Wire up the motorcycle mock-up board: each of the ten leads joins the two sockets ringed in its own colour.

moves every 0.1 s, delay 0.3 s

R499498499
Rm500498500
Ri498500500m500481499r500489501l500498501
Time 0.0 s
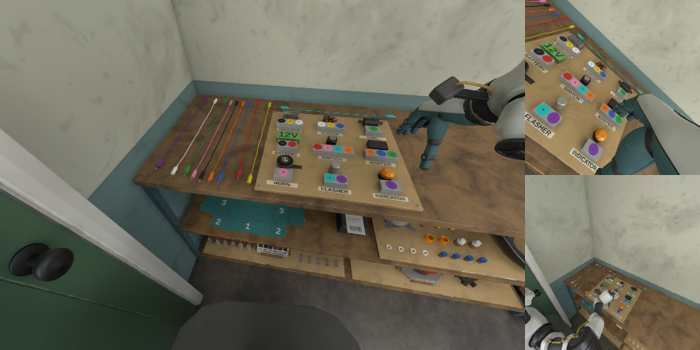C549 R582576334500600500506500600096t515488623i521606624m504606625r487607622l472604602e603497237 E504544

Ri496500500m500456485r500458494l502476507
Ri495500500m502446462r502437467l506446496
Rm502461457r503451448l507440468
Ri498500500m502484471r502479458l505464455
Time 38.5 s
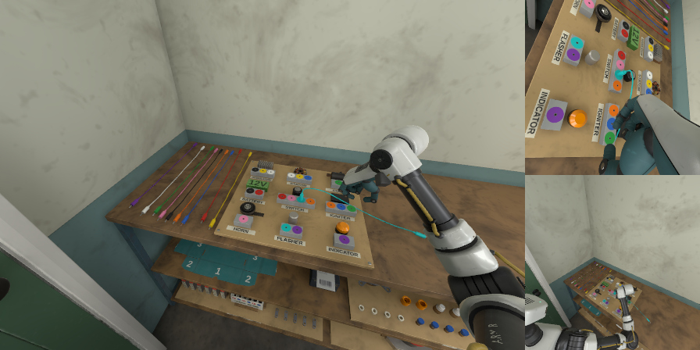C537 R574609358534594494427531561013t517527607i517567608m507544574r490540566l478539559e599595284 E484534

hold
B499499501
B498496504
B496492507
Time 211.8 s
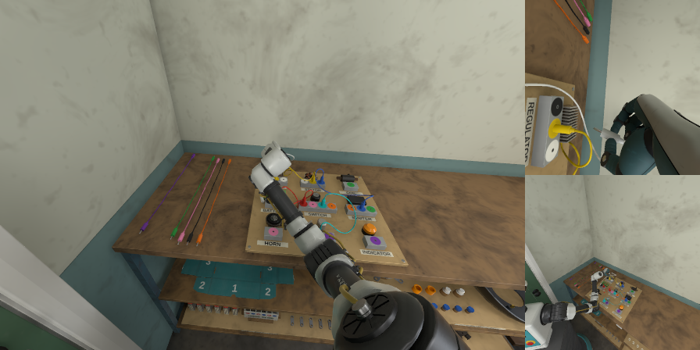C536 R527615426557565551439491579002t519534606i519557608m506545563r490543556l478542551e545613316 E459534

R499519498t501506497i501495497
R499511498t501505498
hold
R500500498
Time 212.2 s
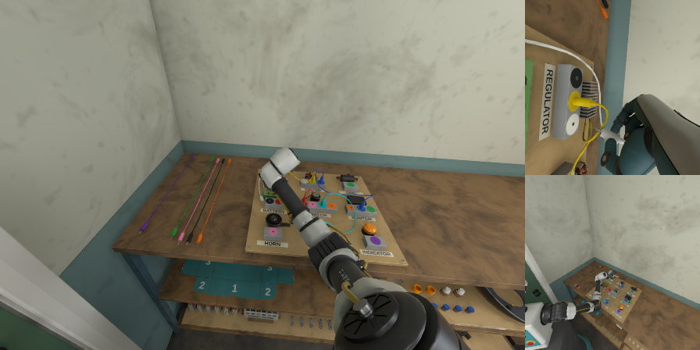C536 R531623427559567545442496581001t518534606i519556607m506545563r490543556l478542551e545613315 E459534

hold
hold
R500502499
R501507499
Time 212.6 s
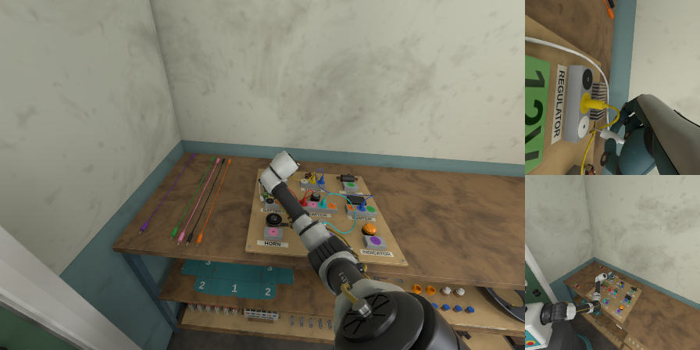C536 R531626427559567545442496581002t519534606i519557607m506545563r490543556l478542551e545614315 E459534

R501508499
R500505499
R499501498
hold
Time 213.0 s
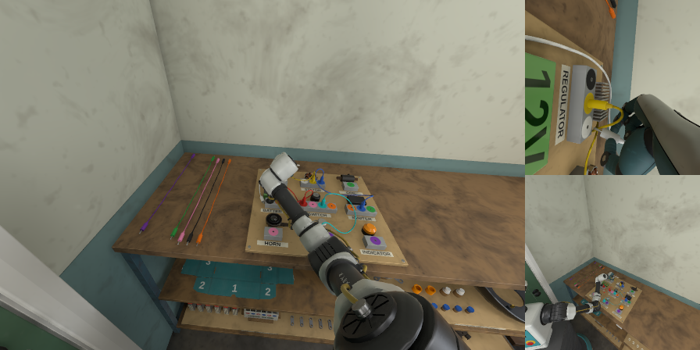C536 R532629427559567545442496581002t519534606i519557607m506545563r490543556l478542551e545615314 E459534

R498500497t501507497i501493497
R498500496t501508496i501492496
Rt501510495i501491495
R499500496t502511495i502489494
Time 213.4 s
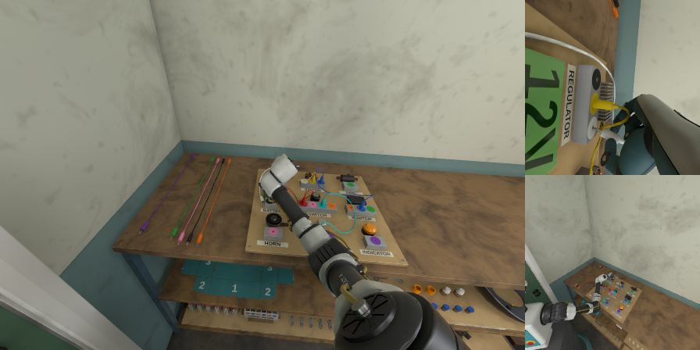C536 R531629427559567545442496581002t518534606i519557607m506545563r490543556l478542551e545615314 E459534

R497500496t502512494i503488493
R496499496t502511495i502489494
R495499496t501512494i502488493
R495499496i503488492
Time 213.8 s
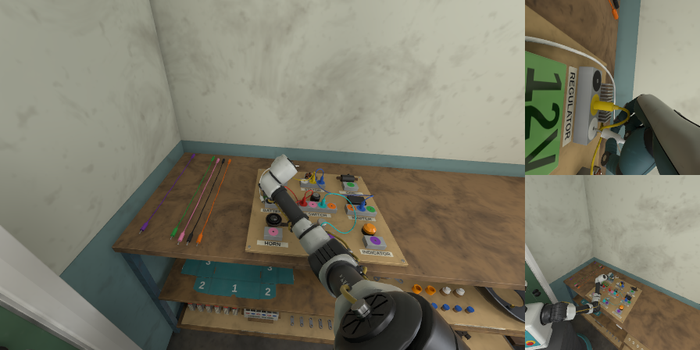C536 R531630426559567545442496581001t519535606i519557608m506545563r490543556l478542551e545616313 E459534

R495500496i500486490
R496500496t503512494
Rt503508496i502491494
Rt501508496i502491495
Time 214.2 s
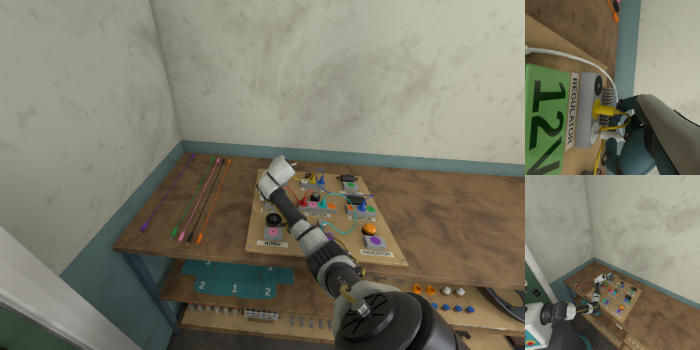C536 R529630425559567545442496581001t517535606i519557608m506545563r490543556l478542551e544616313 E459534

Rt501510495i502489494
Rt501511495i502488494
Rt502514493i503486492
Rt504522486i505479484m500500501r500499501l500500501
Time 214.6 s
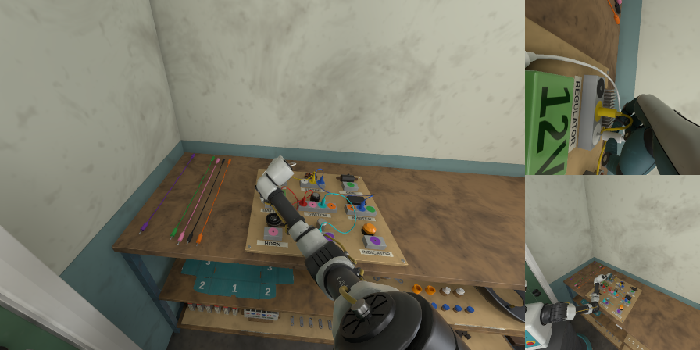C536 R528630425559567545442496581001t517535606i518557608m506545563r490543556l478542551e543617313 E459534

R500499498t505528480i507474478
R500502498
R500506498r500501499l501500500
R500509499m500500499
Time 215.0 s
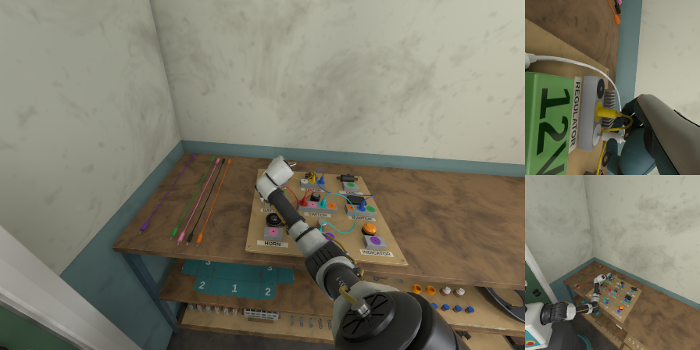C536 R528630425559567545442496581001t517535606i518557608m506545563r490543557l478542551e543617313 E459534

R500512499
R501512499
R502514499
R502515500
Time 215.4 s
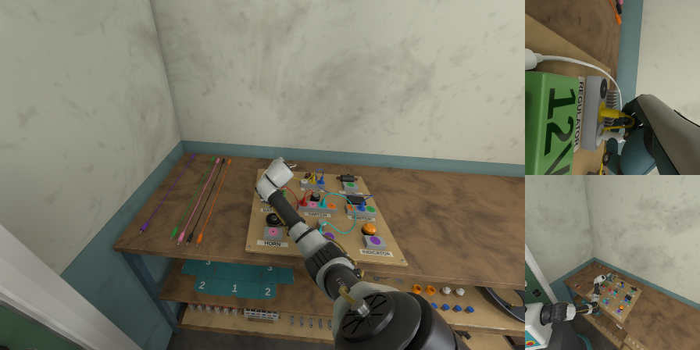C536 R528632425559567546442495581000t516536606i518557609m506545563r490543556l478542551e543617313 E459534

R499515500
R498512499499500499500
R499513498
hold
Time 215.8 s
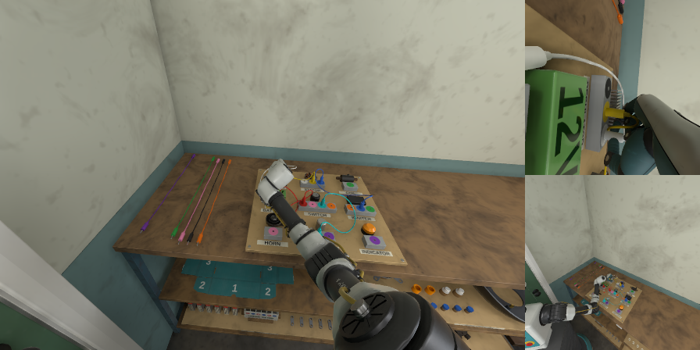C536 R528634426559566546442495581000t515536605i518558609m506545562r490543556l478542551e543618313 E459534

R500514499
hold
hold
R499506499
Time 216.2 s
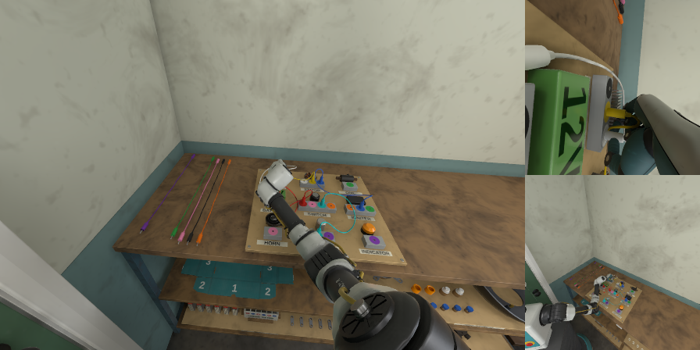C536 R528634426559566547442494581000t515536605i518558609m506545562r490543556l478542551e543618313 E459534

R499499499
R498495499
R498493499
R498495499
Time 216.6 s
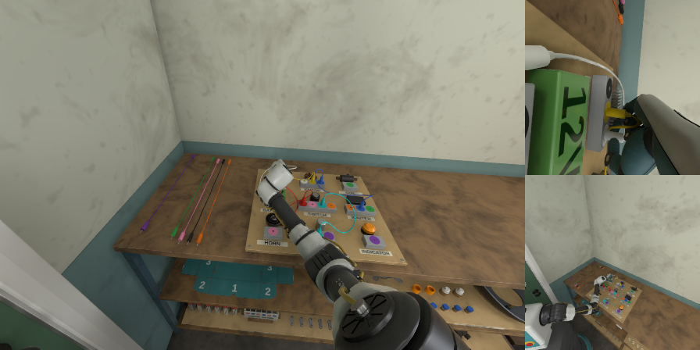C536 R528634426559567546442495581000t515536605i518558609m506545562r490543556l478542551e543618313 E459534

R498499499
Rt506527479i507472477
R499500499
hold
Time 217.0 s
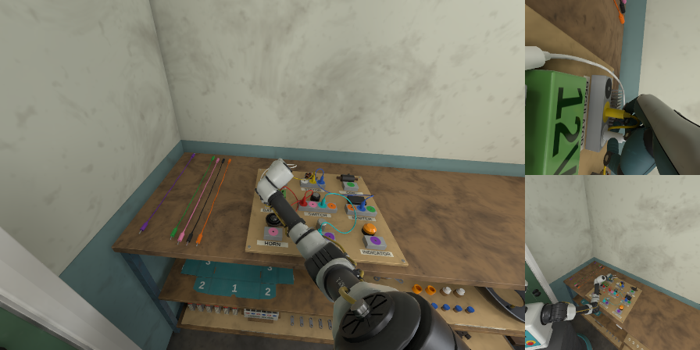C536 R528633425559567545442496581000t516536606i518557609m506545562r490543556l478542551e543617312 E459534

hold
R499499499t505524483i506475480m500500501r500499500
Rt503511494i502490491m500499505r499500503l501499503
R498498498t500490500i499510498m500498508r500496506l501497505
R497496497t500483502i498518499m500499506r500497508l500499504
R495491495t500481501i498519500m500500504r500498507l500499502
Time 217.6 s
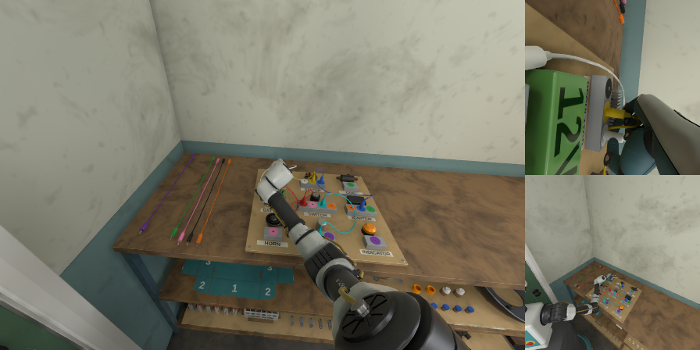C536 R528633425559566546442496581000t516536606i518557609m506545563r490543556l478542551e543617312 E459534

R493484494t501489500i499510500m500501507r500501504l500500502
R490475491t501497499i500502500r500500502
R489468490m500501505r500500501l500500502
R489462490l500500502
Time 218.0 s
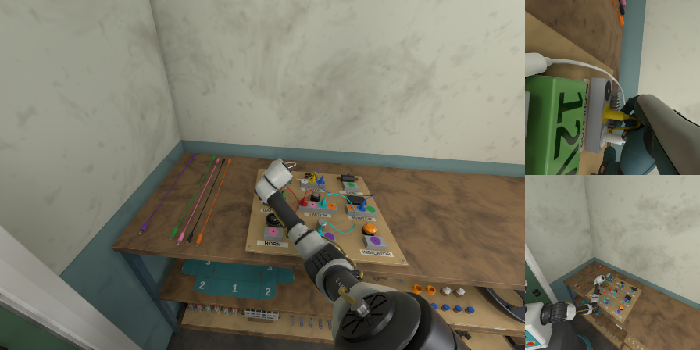C536 R526631423559567546442496581027t516518607i516576607m506543573r490540566l479539557e543618312 E459534

R491458492m500500499
R494458494m500499497
R497462496
R499476498
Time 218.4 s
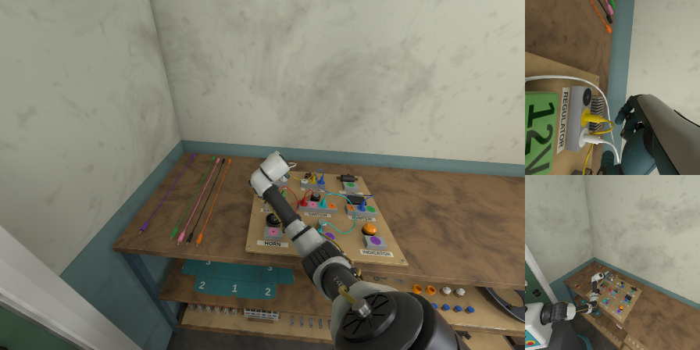C536 R522618420559566546442496581027t517518606i516576607m506544577r490540566l478539559e540616314 E459534

hold
R500498498
hold
R500498499499500501500t500504500i500495500
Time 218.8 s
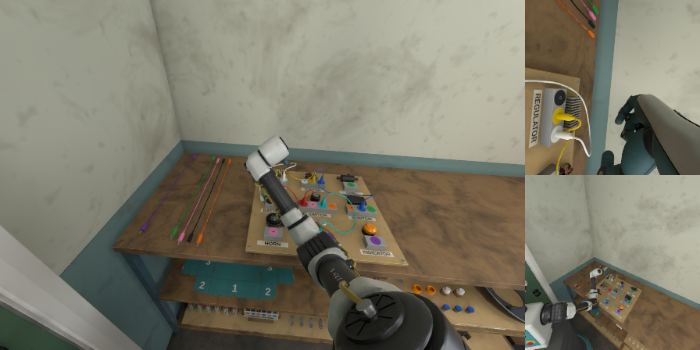C536 R521606419559566546442496581027t517518606i516576607m506543575r490540566l478539559e538612318 E459534

R503498500496501507500
R507498501493501513500t500504500i500495500
R512499503491502516500i500495500
R518499505489503517500
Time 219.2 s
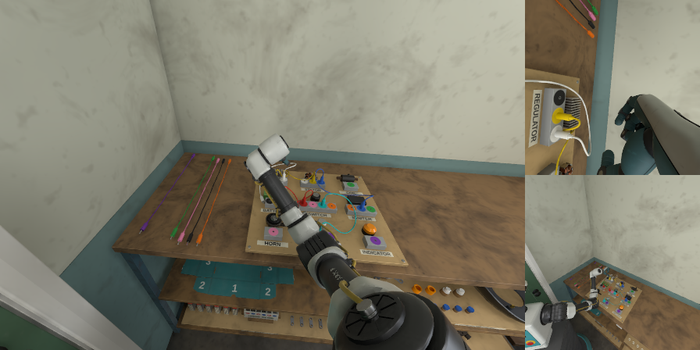C536 R522606419555572542443496582021t516521606i517571607m506543575r490540566l478539559e540611318 E459534

R524501506489505517500t500502500i500497500
R529503507489506516500t501503500i500499500
R534505507490507515500t501504500
R537504505490508515500t500501499i500498499r500500499
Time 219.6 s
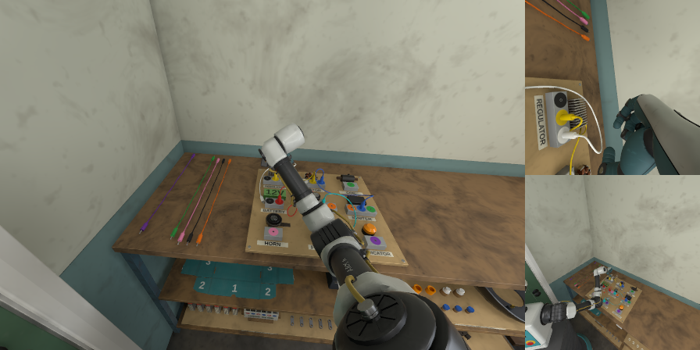C536 R530608422537589527449495586016t517524606i517567607m506543574r490540566l478539559e550603323 E459534

R538504502491509515500t500504498i501494498m500500498r500500497l501500498
R539503501491509515500t500501500i500499500m500501500r500500499l501500500
R540503499492509515500t500505499i500497499m500500498r500501499l500500499
R540501496492510515500t500499501i499503501m500500501r500500501l500500502
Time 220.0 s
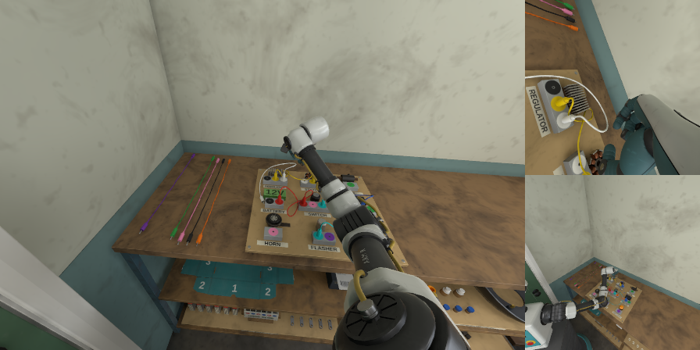C536 R542611423521597512459498591012t517527605i518564607m506543574r490540565l479539559e563593324 E459534

R543498493493511515500r500500501
R541496492494510513500
R526495494496506508500
hold
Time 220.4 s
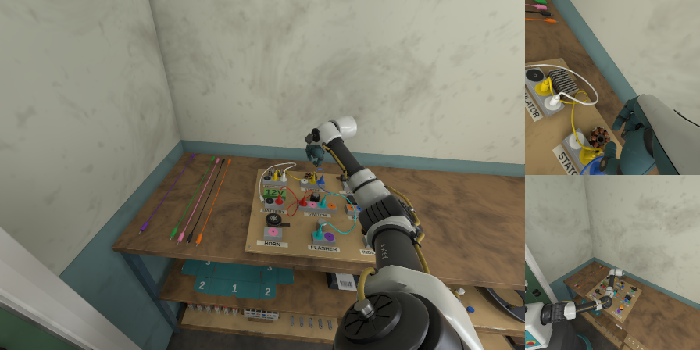C536 R559613422500600499473501596011t517528606i518565607m506543574r490540566l479539560e575582321 E459534

hold
R498499497500500500500
hold
hold
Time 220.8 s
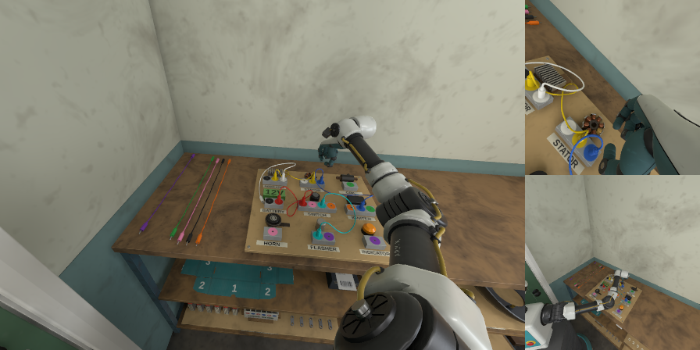C536 R565612421492600495478503597012t517527606i517566607m506543574r490540566l479539560e578578321 E459534

hold
R499498498
R499498498 B499499501
B497496505
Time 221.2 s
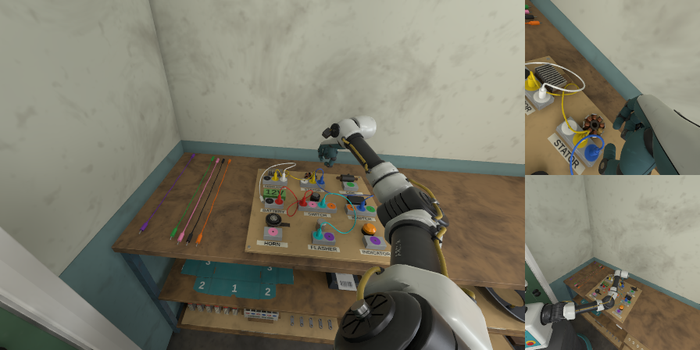C536 R566612421492600495478503597012t517527606i517566607m506543574r490540566l479539560e579577320 E459534

B495492510
B492488515
B488483520
B485479525
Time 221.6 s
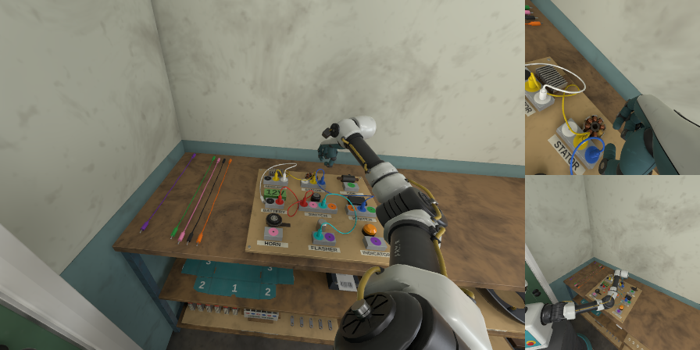C536 R566612421492600495478503597012t517527606i517566607m506543574r490540566l479539560e579578320 E459534

B483476529
B482474532
B480471535
B479468539
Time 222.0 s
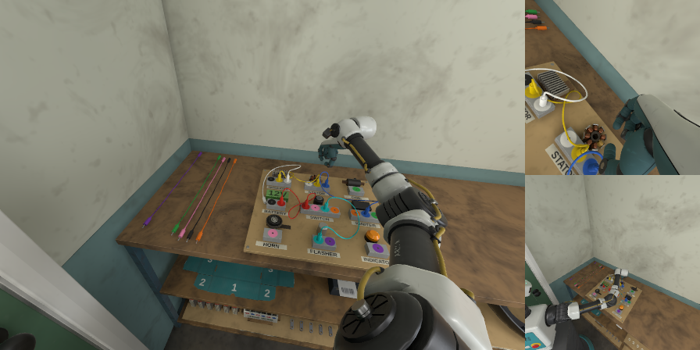C536 R566612421492600495478503597012t517527606i517566607m506543574r490540566l479539560e579578321 E459534

B478467541
B477466541
B476465542
B477465542
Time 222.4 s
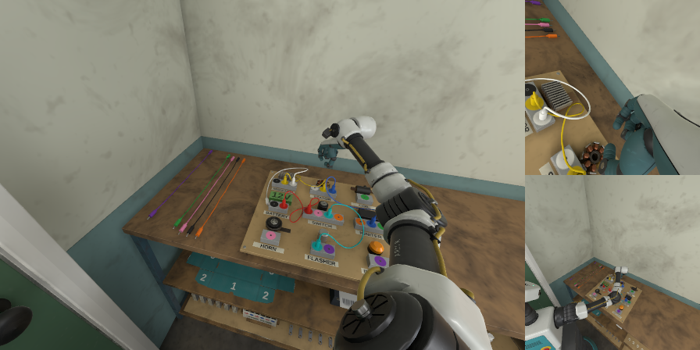C536 R566612421492600495478503597012t517527606i517566607m506543574r490540566l479539560e578578321 E459534

B477465542
B477466541
B478468539
B480471536
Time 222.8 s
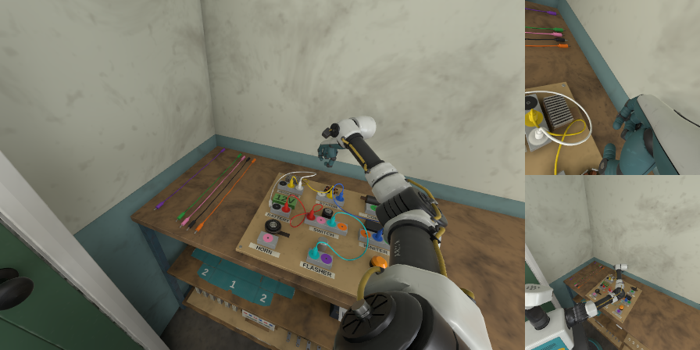C536 R565612421492600495478503597012t517527606i517566607m506543574r490540566l479539560e578578321 E459534

B482473533
B484476529
B486479525
B488483521
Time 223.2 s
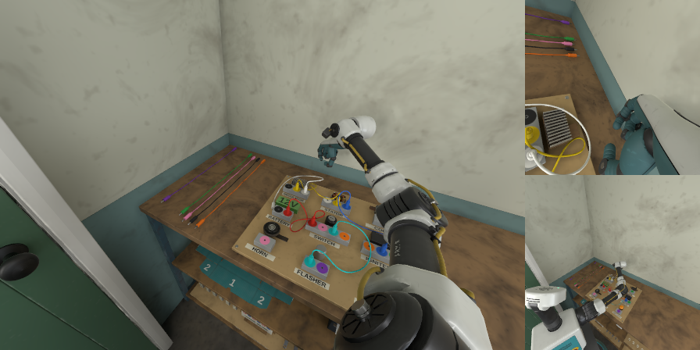C536 R565612421492600495478503597012t517527606i517566607m506543574r490540566l479539560e578578321 E459534

B491487516
B494492511
B496495506
hold
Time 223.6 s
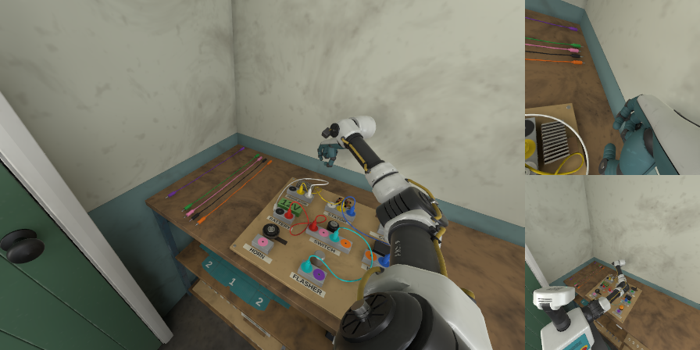C536 R565612421492600495478503597012t517527606i517566607m506543574r490540566l479539560e578578320 E459534

hold
hold
hold
hold
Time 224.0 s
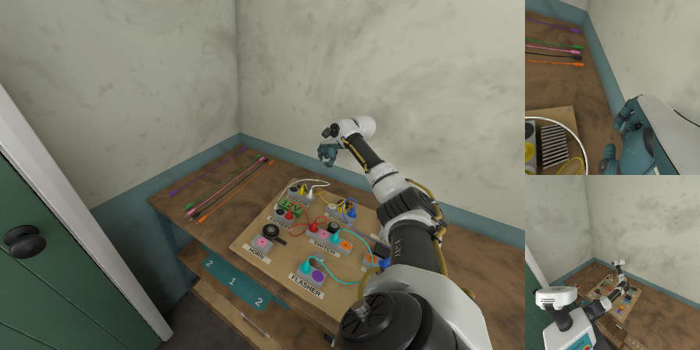C536 R565612421492600495478503597012t517527606i517566607m506543574r490540566l479539560e579578320 E459534

R490503509503505503500
R483508519506509505500
R493511520506512507500
R513512514505513508500
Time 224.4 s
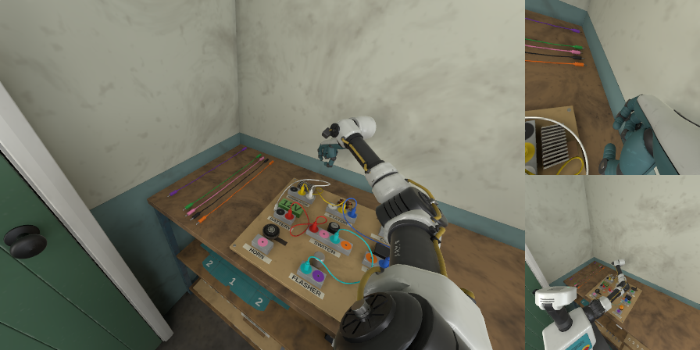C536 R564612423491600497480501598012t517527606i517566607m506543574r490540566l479539560e576579322 E459534

R529519502502511509500
R536527491499508510500
R535532483498506510500
R530533480497505510500
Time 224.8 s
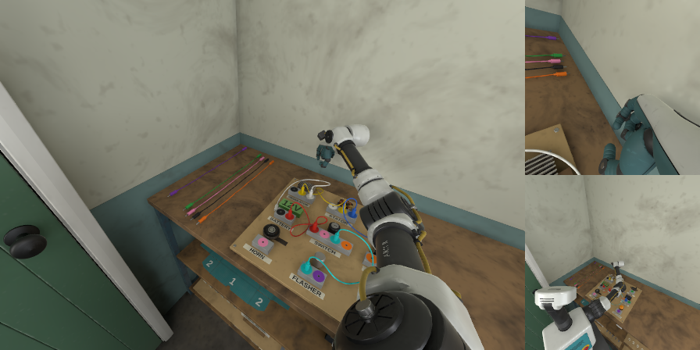C536 R567619429479598505497494600012t517527606i517566607m506543574r490540566l479539560e574583322 E459534

R524528480497505509500
R520521482498505507500
R512510487499503503500
hold
